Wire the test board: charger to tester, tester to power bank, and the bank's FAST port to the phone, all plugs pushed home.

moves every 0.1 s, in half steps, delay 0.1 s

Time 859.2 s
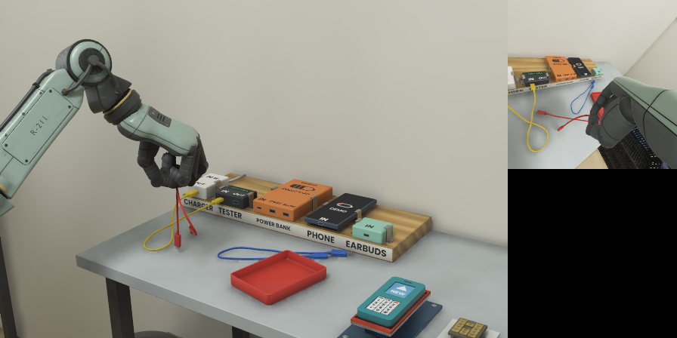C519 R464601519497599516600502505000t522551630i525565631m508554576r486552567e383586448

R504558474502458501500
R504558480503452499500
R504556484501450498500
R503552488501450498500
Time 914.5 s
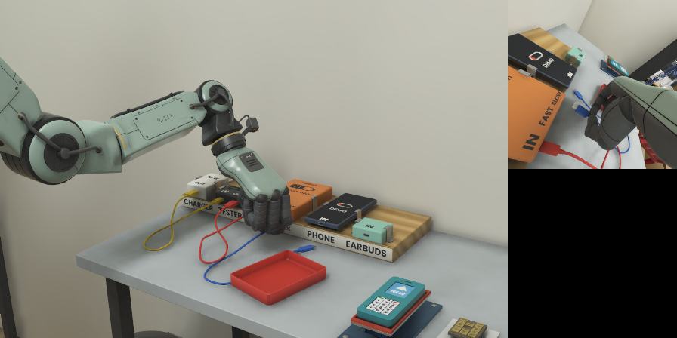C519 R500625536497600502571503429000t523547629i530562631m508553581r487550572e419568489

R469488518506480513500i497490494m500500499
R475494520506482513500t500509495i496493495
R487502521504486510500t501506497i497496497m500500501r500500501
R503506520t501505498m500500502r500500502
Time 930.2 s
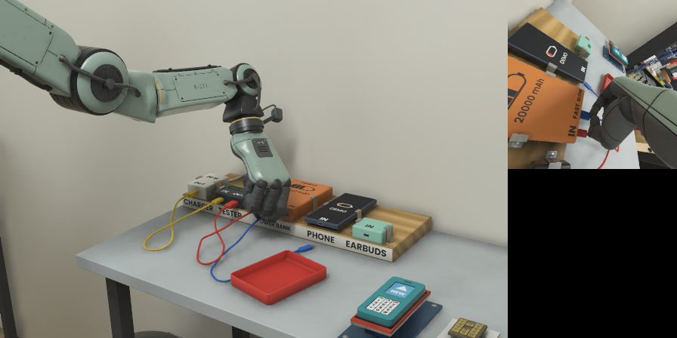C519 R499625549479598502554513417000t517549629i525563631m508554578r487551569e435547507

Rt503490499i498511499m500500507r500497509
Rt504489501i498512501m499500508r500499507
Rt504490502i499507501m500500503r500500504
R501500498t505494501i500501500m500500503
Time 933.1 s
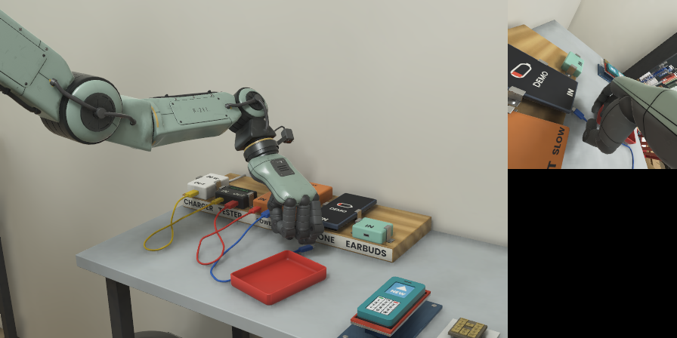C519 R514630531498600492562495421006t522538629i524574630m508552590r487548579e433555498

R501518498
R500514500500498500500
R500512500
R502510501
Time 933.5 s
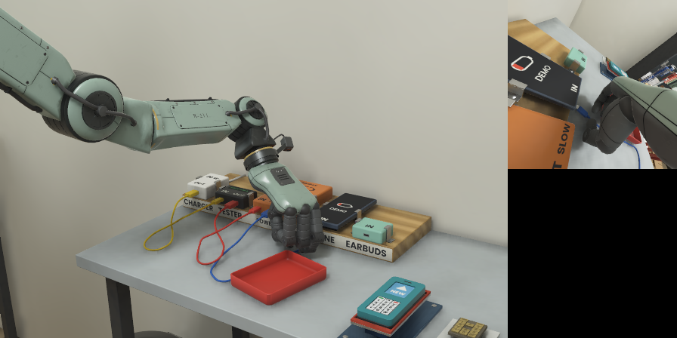C519 R514634531498600491562494422006t522538629i524574630m508552590r487548579e434555498

R502506501
hold
hold
R498500499
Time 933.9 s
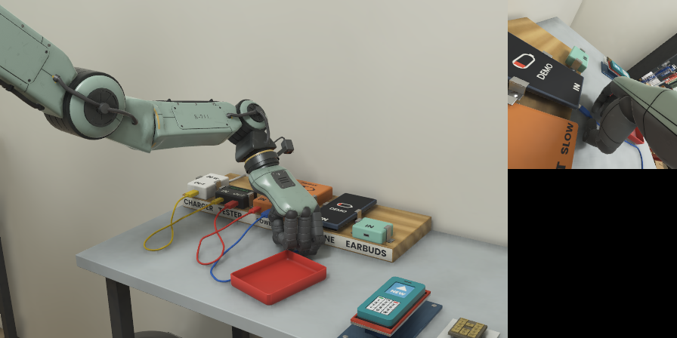C519 R515634531498600492562494422006t522538629i524574630m508552590r487548579e434554499

hold
Rt500501500i500499500
Rt500504500i501495500
hold
Rt500504500i500495500
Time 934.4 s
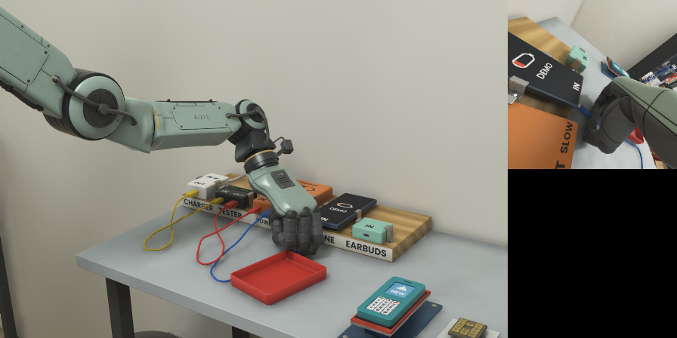C519 R514634531498600492562494422002t522540629i524571631m508552590r487548579e434554499

Rt500503500i500495500
Rt500503500i500495500
Rt500503500i501495500
Rt500504500
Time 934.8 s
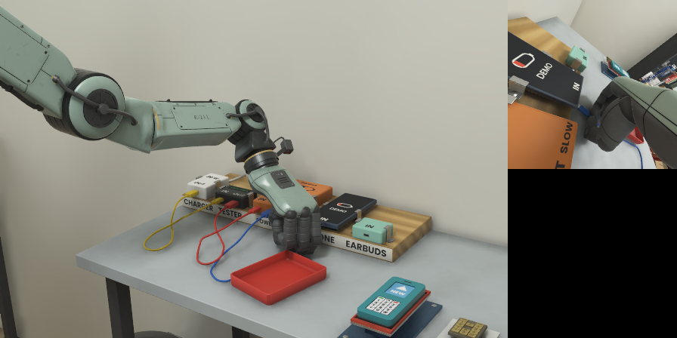C519 R514634531498600492562494422000t522544629i525565631m508552590r487548579e434554499

Rt500504500i501497500
R500496500t500505500i501495499
R500490500t500500499i500499499
R500482500t501508495i501493495m500500498r500501499
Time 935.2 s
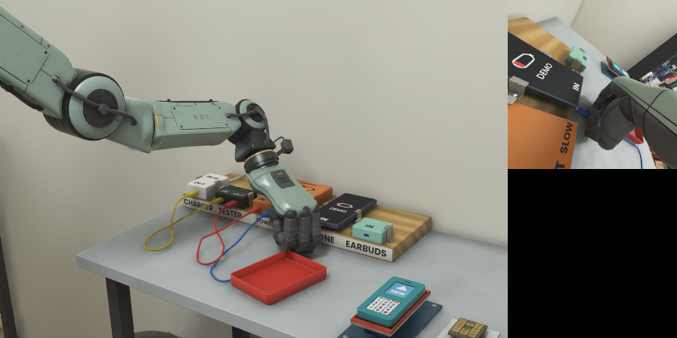C519 R514634531498600492562494422000t522547630i526563632m508552590r487548579e434555498

R500476500t502515491i502487491m500499496r500500497
R500478500t503520488i504482488r500500496
R500484500m500500496
Rm500500496r500500497
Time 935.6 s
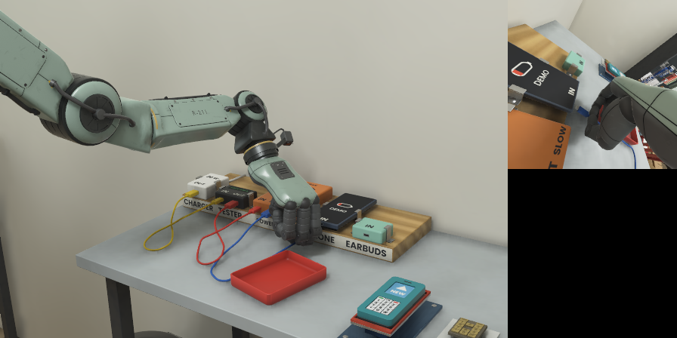C519 R514629531498600492562495422000t522547629i525563631m508552586r487548576e433556497

Rm500500496r500500497
R500500500m500500496r500500497
Rm500500496r500501497
R500496500m500500496r500501497
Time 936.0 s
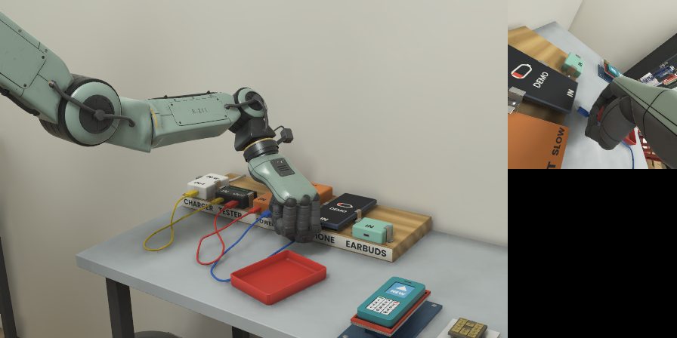C519 R514629531498600492562494422000t522547630i525563631m508552581r487548572e433556497

R501484496500498500500
R503474493499492502500m500501498r500501497
R505476487497484503500
R507484481497480503500
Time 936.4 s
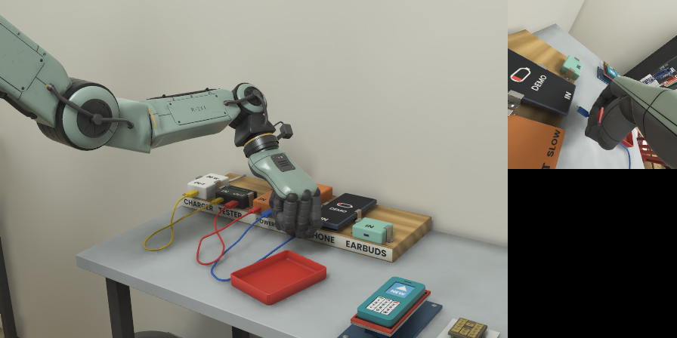C519 R515625530498600491566495425000t522547630i525563631m508553577r487550569e431559495

R509492482497480503500m500501499r499502499
R510496487497482501500
R512502498497488501500
R512508507500494500500
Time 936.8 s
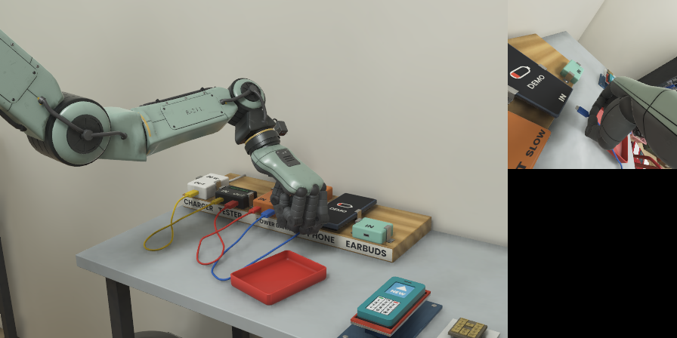C519 R517623526497599488576494435000t522547630i525563631m508554576r486552567e430562491

R511506511
R507502509
R504498506
hold
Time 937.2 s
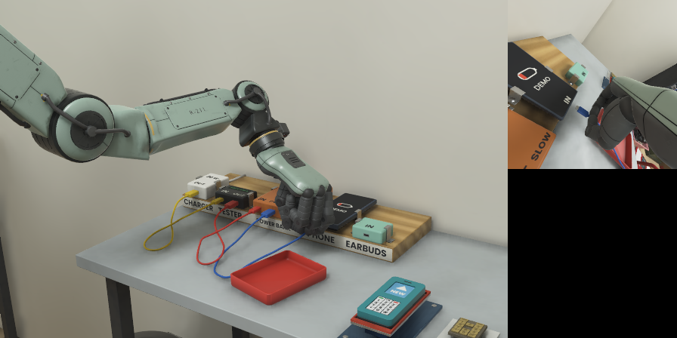C519 R519624528498599488577494436000t522547630i525563631m508554576r486552567e431560493

hold
R501500503501498503500
R504500506504498506500
R506500507
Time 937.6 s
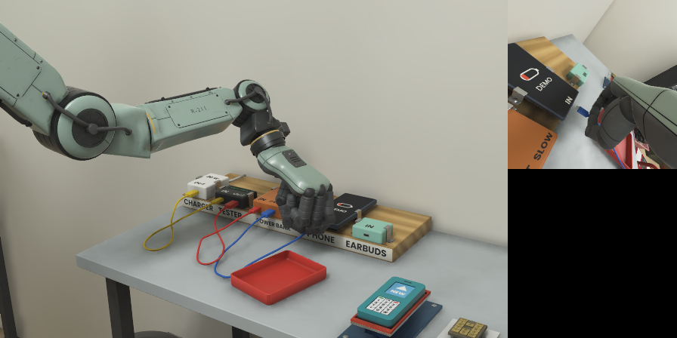C519 R519624529496599490577497437000t522547630i525563631m508554576r486552567e432559493

R505500509
R505500509
R505498509
R505498509
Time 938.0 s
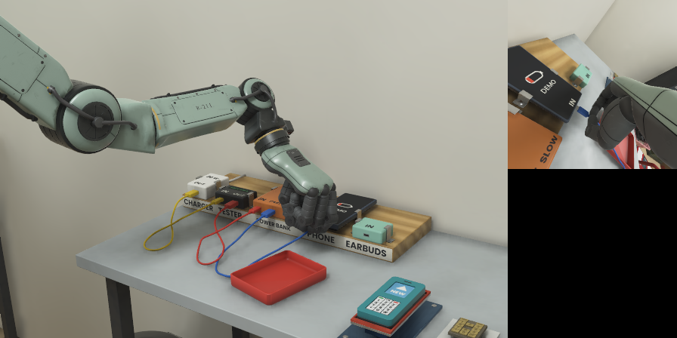C519 R520624531495599490578498437000t522547630i525563631m508554576r486552567e434557495

R507498509
R507496509
hold
hold
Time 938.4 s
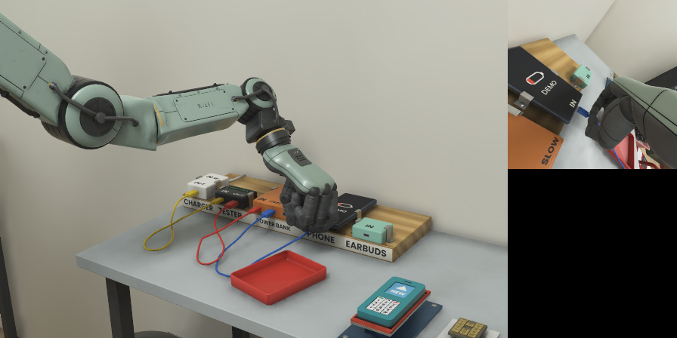C519 R521624531495599490577498437000t522548630i525563631m508554576r486552567e435556495

R505498509
hold
hold
R506498511
R507498514
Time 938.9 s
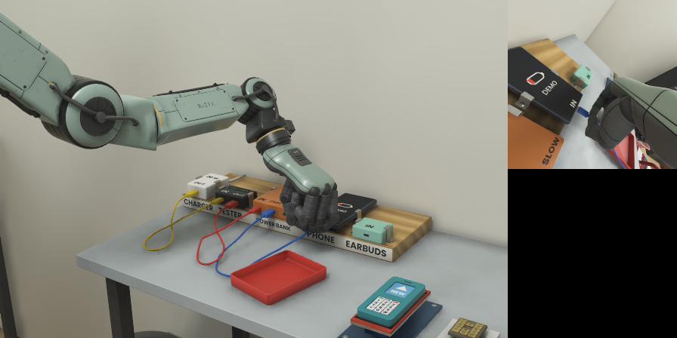C519 R521624531495599490577498437000t522548630i525563631m508554576r486552567e435556495

R509496516
R510496519
R512496520
R512496518
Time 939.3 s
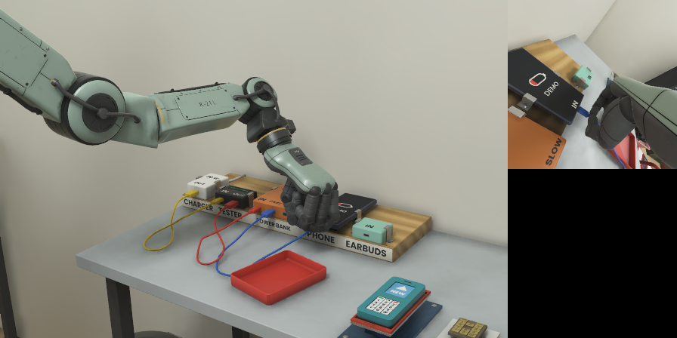C519 R521625532495599490577498437000t522548630i525563631m508554576r486552567e436554497

R513494520503498499500
R513494522
hold
hold
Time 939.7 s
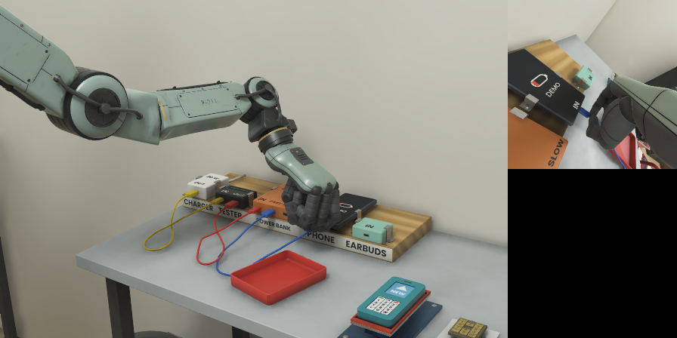C519 R522625532494599490577498437000t520548630i525563632m508554576r486552567e436554497

R507496514
R503496508
R501498503
R497500497
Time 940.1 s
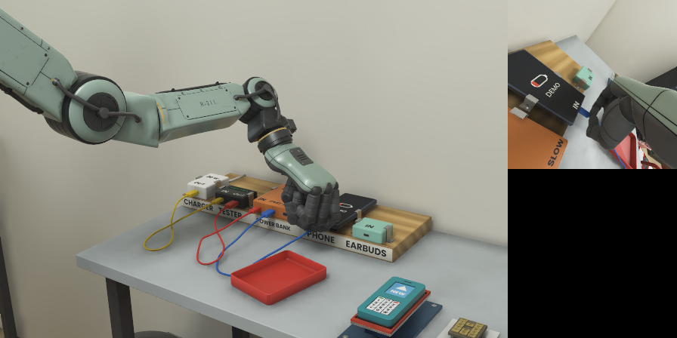C519 R521624532495599491578498437000t520548630i525563632m508554576r486552567e435555496

hold
hold
Ri504482487
R496502499t504510493i503491492m500500502r501499503
